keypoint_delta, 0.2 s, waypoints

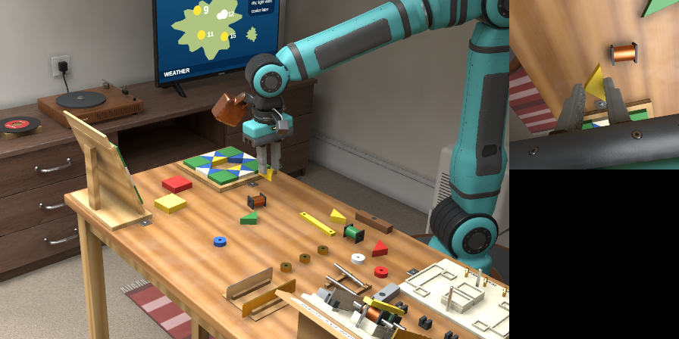R 53 618 1356, 6 100 4, -82 7 -57, 25. Base. Camera 702, 1 42 91, 100 -3 0

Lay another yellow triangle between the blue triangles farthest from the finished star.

R467501567495499500513499510 B500500500
